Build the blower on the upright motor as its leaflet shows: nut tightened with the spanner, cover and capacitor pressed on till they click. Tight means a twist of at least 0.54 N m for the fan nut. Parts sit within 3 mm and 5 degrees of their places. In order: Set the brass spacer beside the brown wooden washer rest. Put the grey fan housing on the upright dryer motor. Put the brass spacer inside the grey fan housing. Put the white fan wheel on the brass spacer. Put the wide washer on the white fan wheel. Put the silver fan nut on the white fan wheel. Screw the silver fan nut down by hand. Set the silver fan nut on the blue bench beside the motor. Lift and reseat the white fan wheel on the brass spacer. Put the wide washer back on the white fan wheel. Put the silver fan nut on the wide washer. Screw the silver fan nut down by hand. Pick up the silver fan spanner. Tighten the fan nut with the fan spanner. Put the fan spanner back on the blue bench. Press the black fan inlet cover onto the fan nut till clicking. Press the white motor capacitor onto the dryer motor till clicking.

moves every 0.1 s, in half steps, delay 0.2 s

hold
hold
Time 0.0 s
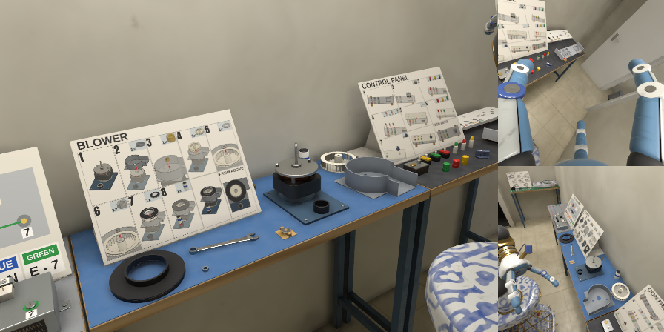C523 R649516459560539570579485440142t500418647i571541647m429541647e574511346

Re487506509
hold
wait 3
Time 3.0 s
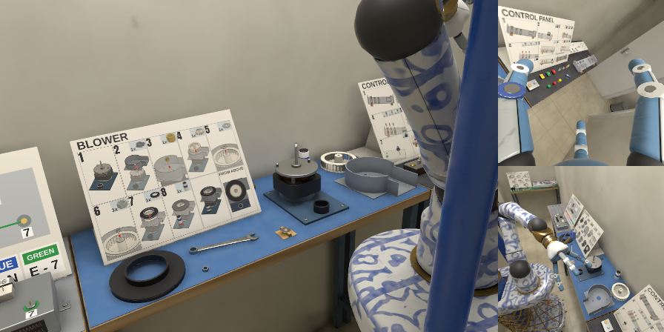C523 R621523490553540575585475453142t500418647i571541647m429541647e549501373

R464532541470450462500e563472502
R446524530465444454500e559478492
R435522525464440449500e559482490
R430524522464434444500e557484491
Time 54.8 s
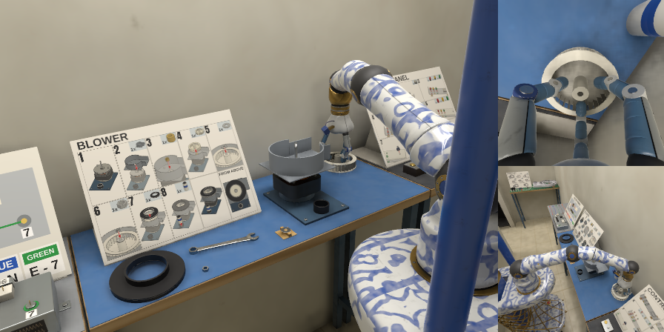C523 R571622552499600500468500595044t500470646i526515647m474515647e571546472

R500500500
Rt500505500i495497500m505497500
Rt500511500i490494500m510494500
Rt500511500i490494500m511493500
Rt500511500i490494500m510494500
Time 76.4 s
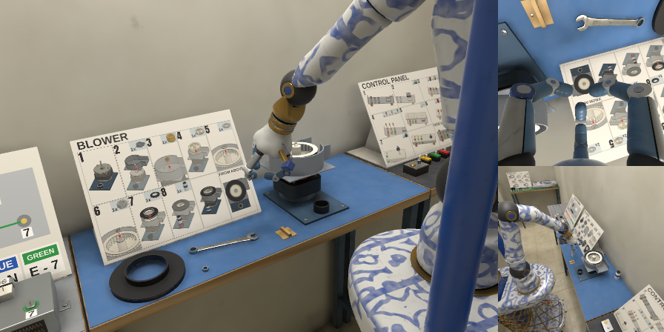C523 R496596455461588527409458503026t500479633i518510632m482510632e572490402

R431544414485468472500
R432546417482472461500e402540502
R435546424482474458500e391552500
R443546433484478462500
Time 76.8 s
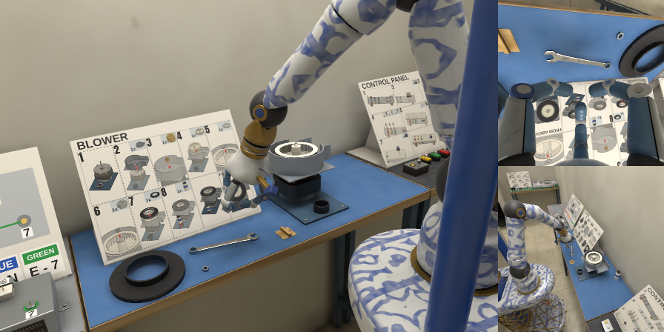C523 R483605438471595513405473486026t500479633i518510632m482510632e555496402

R452546444489484469500
R464544456491488480500
R475540468495490490500
R486536484498494496500
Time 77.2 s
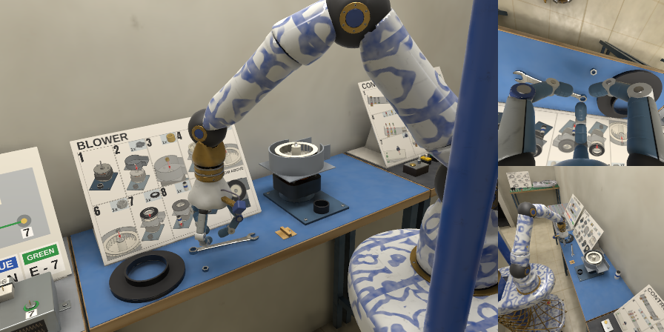C523 R472615423497600501404497474026t500479633i518510632m482510632e537507402

R494530494
R500516500
R500504500
hold
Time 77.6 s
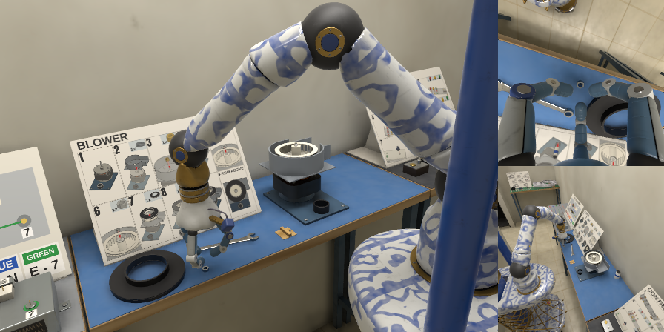C523 R470623420500600499405500470026t500479633i518510632m482510632e532511402

hold
R502506501500518500500
R501514503500536500500
R499516502500546500500
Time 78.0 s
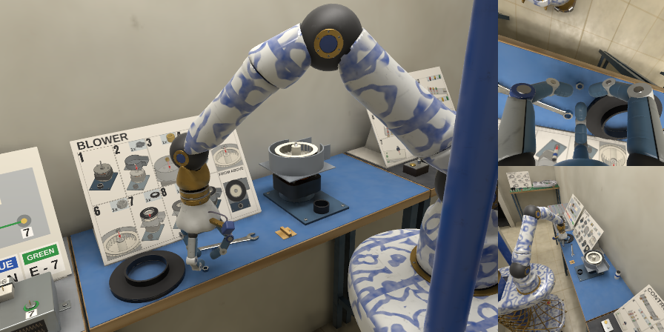C523 R470623420500600499403500475026t500479633i518510632m482510632e532511402

R499516502500550500500
R501516503500546500500
R501518503502538501500
R500520500502524501500
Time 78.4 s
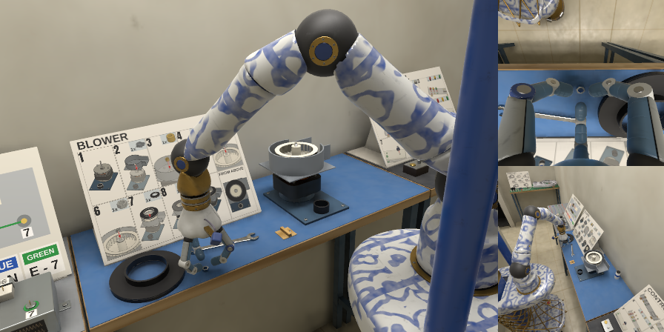C523 R469628421500600499401500514026t500479633i518510632m482510632e530514400

R500518500
hold
hold
hold
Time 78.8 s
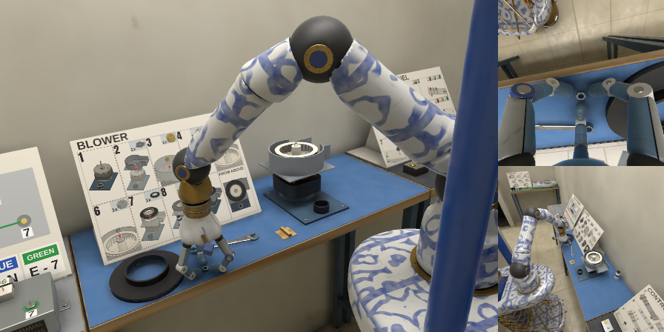C523 R469631421499600500402499521026t500479632i518510632m482510632e528515399

hold
R500502500
R500504500
R500506500
hold
R500504500
Ri500500501
Rm500500501
Rt500503501i498499501m502499501
Rt500505501i496498501m504498501
Ri496498500
R502504501t500504500i496498500m504498500
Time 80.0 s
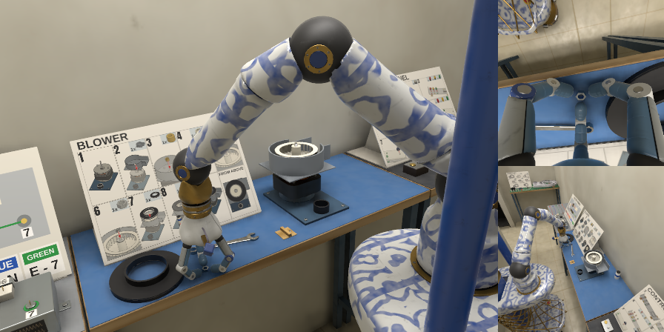C523 R469631421499600500402499521022t500481632i517509633m483509632e528515399

Rt500503500i496498500m504498500
Rt500503500i496498500m504498500
Rt500503500i496498500m504498500
Rt500504500i496498500m504498500
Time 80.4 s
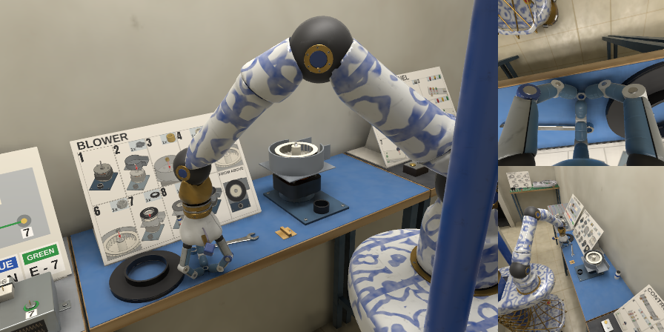C523 R469631421499600500402499521012t500486632i512507632m488507632e528515399

Rt500499500i499500500m501500500
Rt500501499i497498498m503498498
Rt500503497i494497495m505497495
Rm505497496
Rt500504498i494497497m506497497
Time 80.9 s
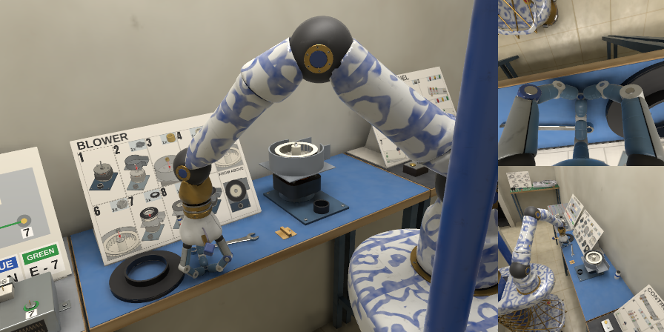C523 R469631421499600500402499521009t500487631i511506631m490506631e528515399

hold
R500502500
Rm505497497
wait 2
R501488498
R502470501
R506454506500496500500
R513448517498490499500
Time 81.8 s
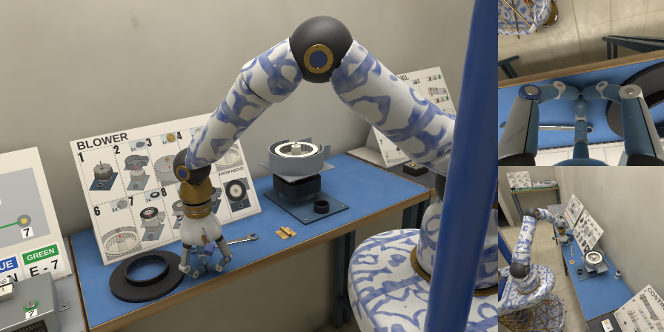C523 R470629421499600500402499521008t500488632i510506632m490506632e530514399

R526446533498482499500
R539444551501474498500
R549444561501466498500
R553446566500458500500
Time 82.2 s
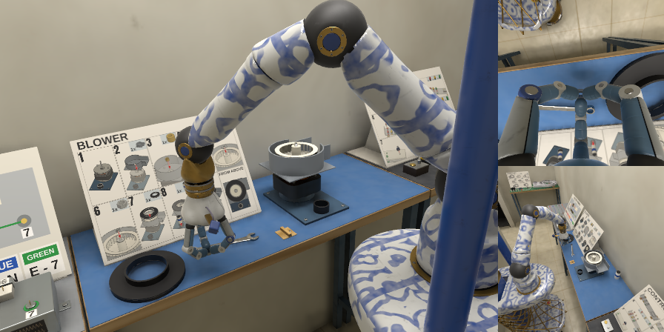C523 R475616428499600500400499508008t500488632i510506632m490506632e537507403

R557450571500454500500
R556450573501450498500
R556452573501448498500
R557454574500446500500
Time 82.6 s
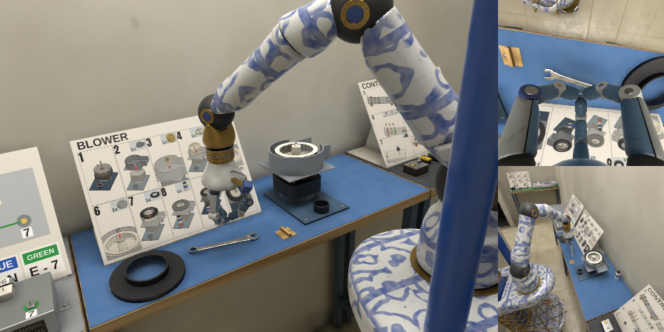C523 R487605443499600500404499474008t500488632i510506632m490506632e548500409

R559456575500444500500
R559458575501444498500
R559460575501444498500
R558460577501444498500
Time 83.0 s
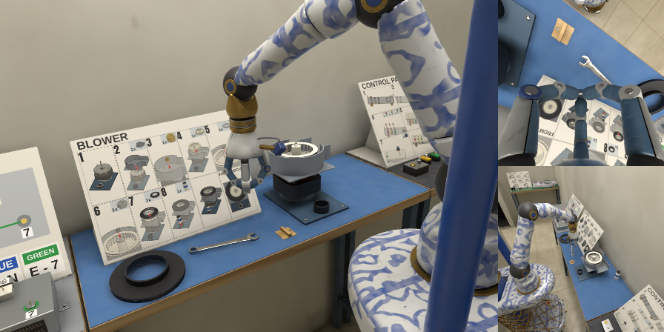C523 R498596458499600500419499441008t500488632i510506632m490506632e558497415

R560462578501446498500i495496496e522498518
R560464578500448500500e519500519
R560468578502450501500
R561472579502454501500
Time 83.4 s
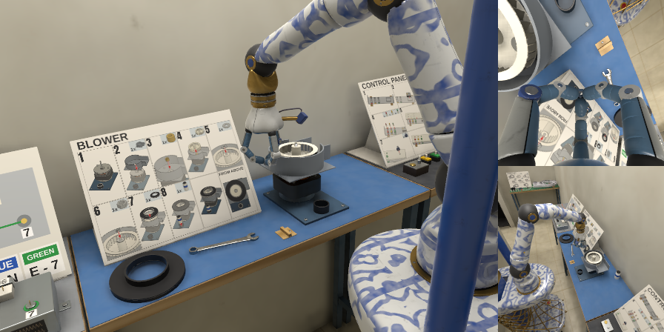C523 R510588475499600500450500413008t500488632i510506632m490506632e563496420

R559478572501462498500
R553484566501468498500
R543496555502476501500
R533510545502484501500
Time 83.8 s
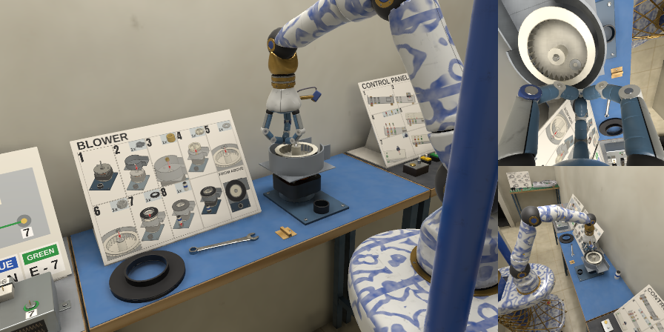C523 R525582493499600500483500402008t500487632i510506632m490506632e567498426

R519522526503490499500
R506526509
R500518500
R501506498500500500500
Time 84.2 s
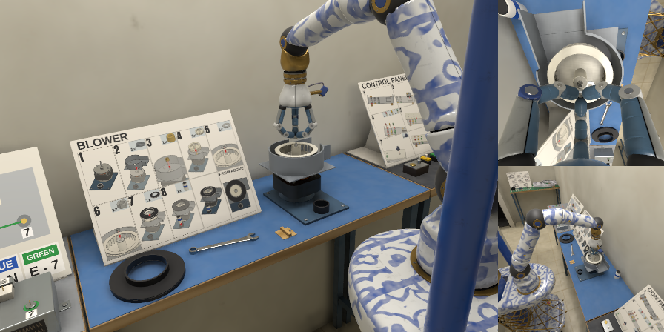C523 R529586499499600501491500400008t500487632i510506632m490506632e567499430

R501500498
hold
hold
R499500502499500497500
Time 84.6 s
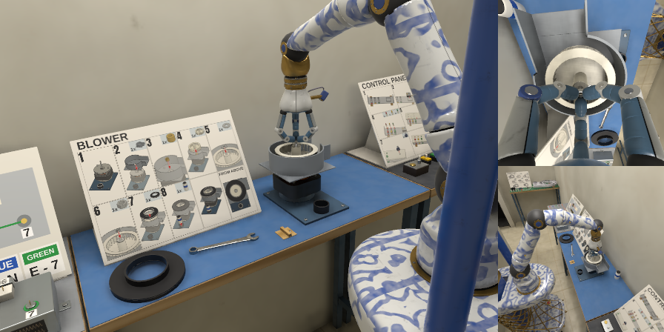C523 R529586499499600500491500400008t500487632i510506632m490506632e567500431

R499502502498500496500
R499504502
R499504502
hold
R500502500
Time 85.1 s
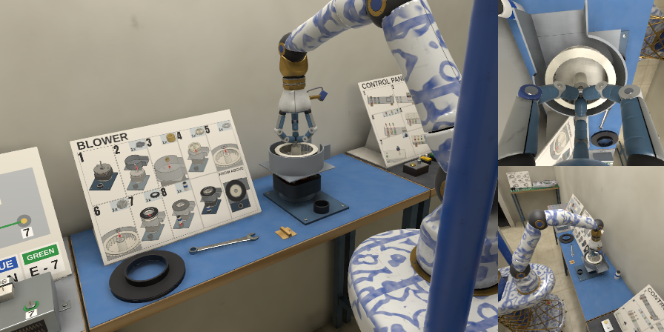C523 R529587499501600499491500400008t500487632i510506632m490506632e566500432

R500504500
hold
R500500500
hold
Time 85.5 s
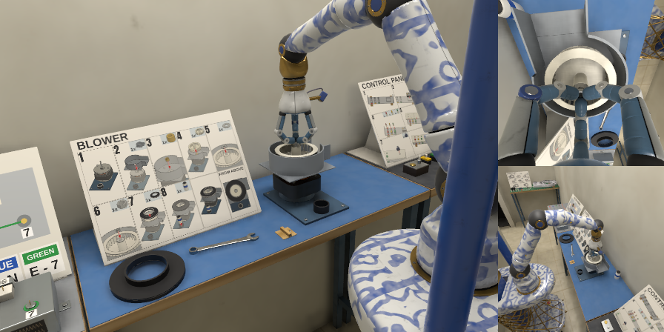C523 R529587499501600500491500400008t500488632i510506632m490506632e566500432

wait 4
R499500502500548500500t500504498i494495495m505496497
R499500502500598500500t500505497i493494493m507496495
R501500503501616498500i493495494m506496496
R502500501501616498500i492494493m507496495
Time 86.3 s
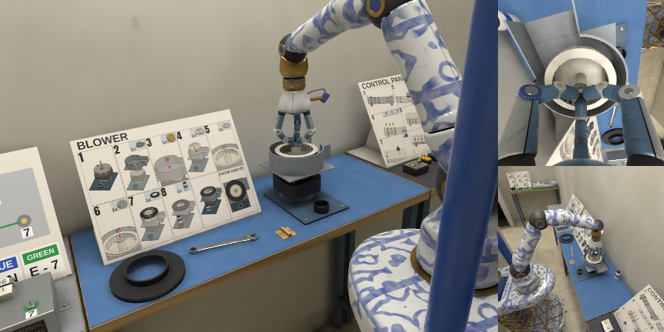C523 R529587499500600499447500415007t500488632i510505632m490506632e565501431

R502500501501616498500
R502500501502616501500
R502500501503618499500e477504488
R502500501501618498500
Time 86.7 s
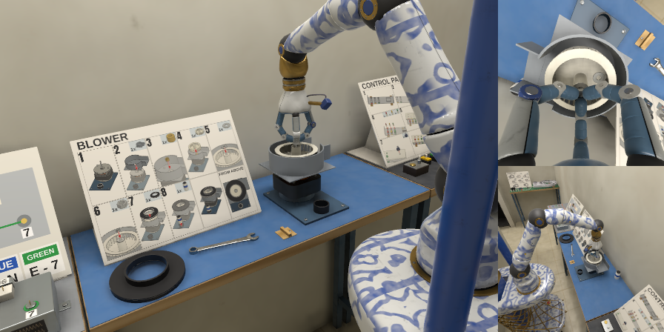C523 R529587499500600500401500486007t500488632i510505632m490506632e562501429

R502500501500616500500
R502500501500616500500
R502500501500616500500
R502500501501616498500e476506490
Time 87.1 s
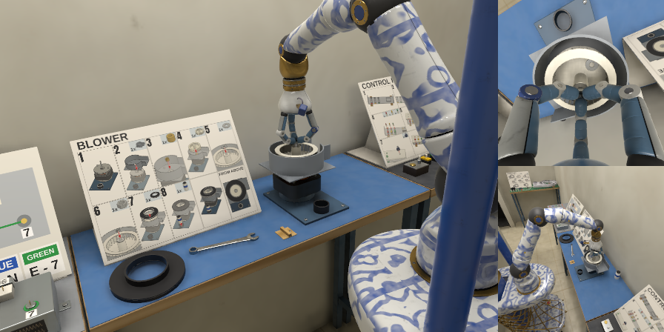C523 R529587500501600500420500559007t500488632i510505632m490506632e558502427

R502500501501616498500
R500500500500616500500
R500500500502616501500
R500500500503616499500e471510486
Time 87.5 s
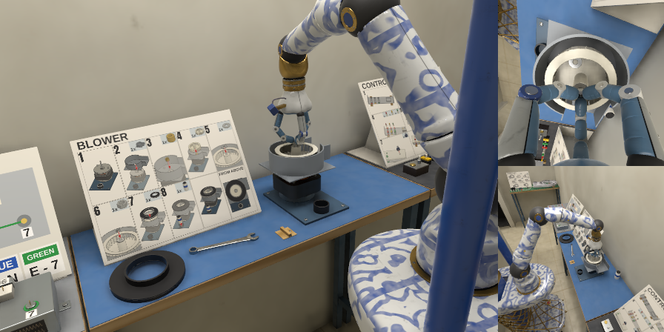C523 R529588500501600500505500600007t500488632i510505632m490505632e553503425

R500500500501616498500
R500500500501614498500
R500500500503614499500
R499500502502616501500
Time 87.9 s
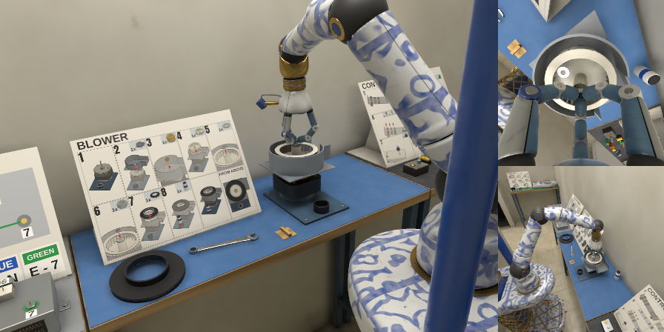C523 R529588499501600500580499560007t500487632i510505632m490505632e547506423

R499500502500616500500e466522490
R499500502500616500500
R499500502501616498500
R499500502501608498500
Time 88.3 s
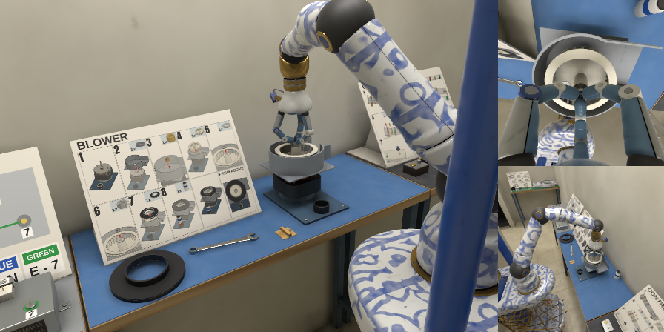C523 R529588499501600500599499488007t500488632i510505632m490506632e541509421

R498500503503568499500
R498500503502524501500
R499500502m508494494
hold
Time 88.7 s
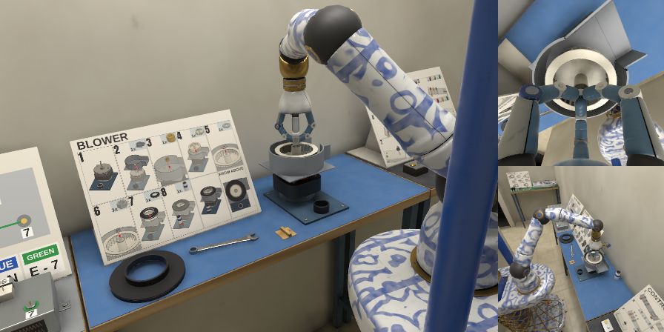C523 R529588499501600501580500440007t500488632i510506632m489506632e537512419

R499500502500500500500
hold
hold
hold
Rt500504497i494495494m507495495
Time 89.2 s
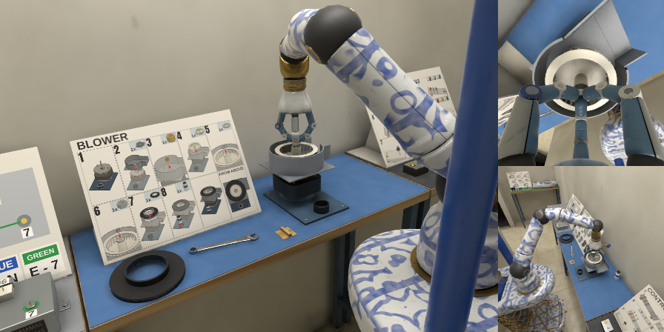C523 R529588500500600501579500439008t500488632i510506632m489506632e537512419

Rt500502499i497498498m503498498
Rt500499500i501500500m499500500
Ri501501500m499501500
Rt500497500i502501500m498501500
Rt500497500i503501500m498501500
Rt500497500i503502500m497501500
R501500498t500497500i503502500
R501500498500496500500m498501500
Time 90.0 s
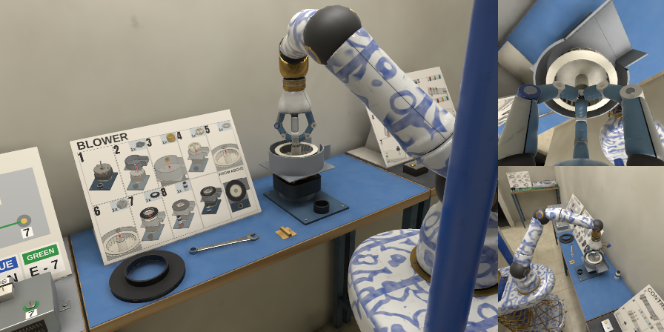C523 R529588500501600501580500439013t500485632i512507632m487507632e537512419

R500500500498462499500t500499500
R500500500498418499500t500500501
R502500501500394500500t500500501
R500500500500390500500
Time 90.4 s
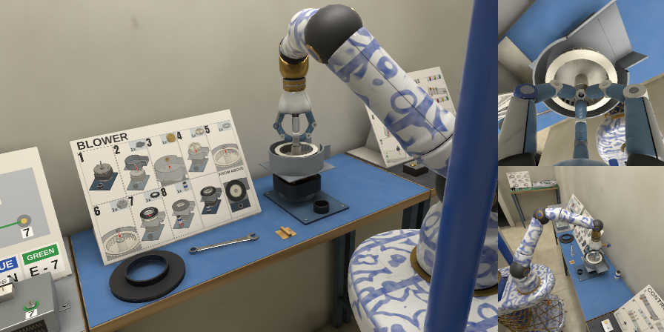C523 R529588500501600500594499466018t500483632i514508632m485508632e539510420

R500500500498390499500
R502500501498390499500e522488509
R502500501499390502500
R500502500499390502500
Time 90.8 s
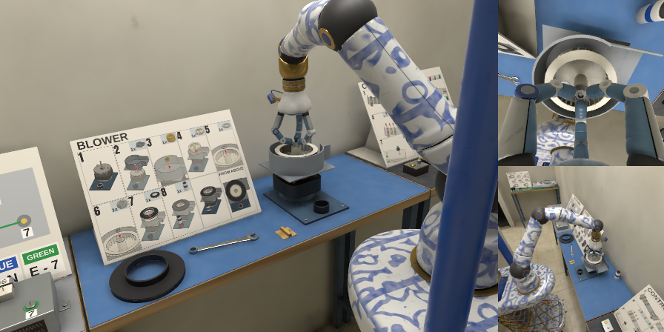C523 R529588500502600500593499537018t500483633i514508632m485508632e546507422

R500502500499390502500
R501500498498390499500
R501500498500390500500
R500500500499390502500e519494507
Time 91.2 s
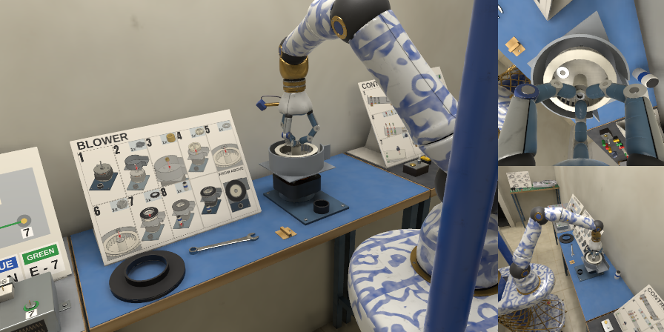C523 R529588500501600500534500594018t500483633i514508632m485508632e551504424

R502500501497390501500
R500500500498388499500
R500500500500388500500
R500500500499390502500
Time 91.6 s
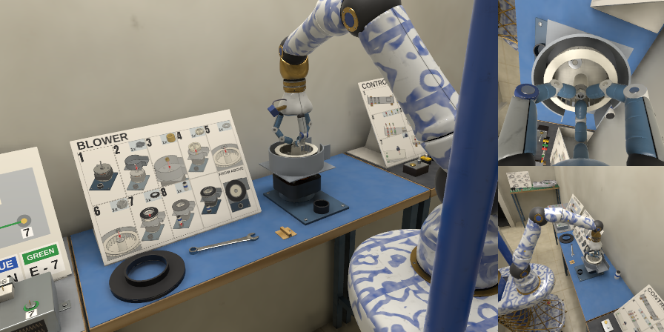C523 R529589500501600500444501583018t500483633i514508632m485508632e556502427

R500500500499390502500
R500500500500390500500
R500498500500390500500e512498507
R500498500497392501500t500502500i499499501m501499500
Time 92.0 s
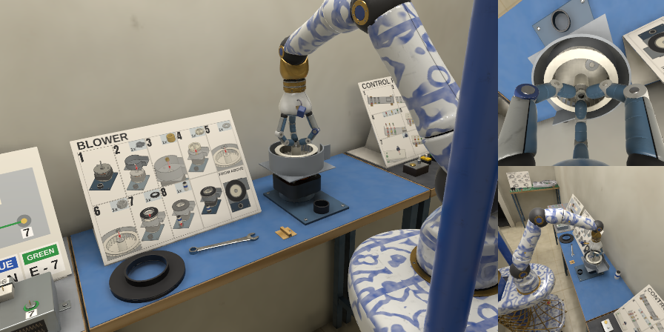C523 R529589500500600500401500514018t500483633i514508632m485508632e561501429

R498500499500428500500t500505500i496498501m504498500
R500500500500472500500t500505500
R501498498500494500500t500505500i495497500m504498500
Rt500499500i500500499m504498500
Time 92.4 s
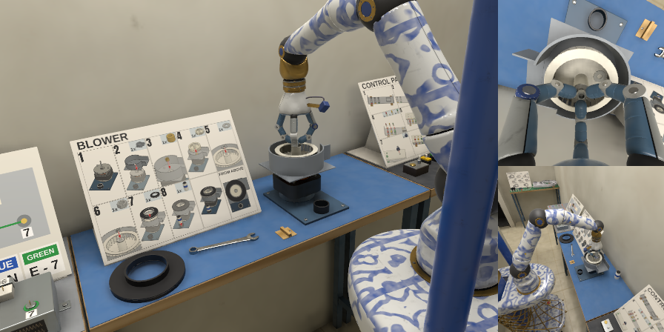C523 R529588500501600500408500462012t500487633i512507633m488507633e562501430

R500500500t500500499i499499499m501500500
Rt500503497i495497496m503498497
Rt500506496i492495495m506497495
R500500500500504500500
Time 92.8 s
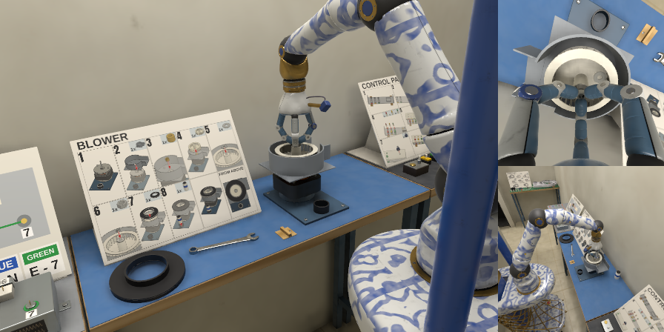C523 R529588500501600500408501461009t500487632i511507633m490506632e562501430

R500500500500538500500
R500500500500582500500t500504498
R500500500500606500500t500505498i492496495m506496496
R500500500501612498500t500506497i492495494m507496495
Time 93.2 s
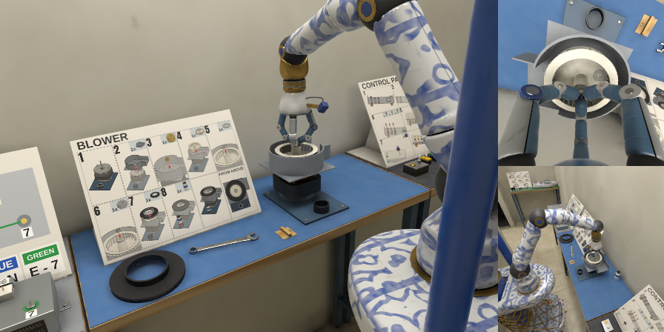C523 R529588500500600500400500501008t500488632i511506633m490506632e561501429

R500500500501612498500t500506496i491495493m507495494e476504490
R500500500500612500500
R500500500502612501500i491495494
R502500501503612499500
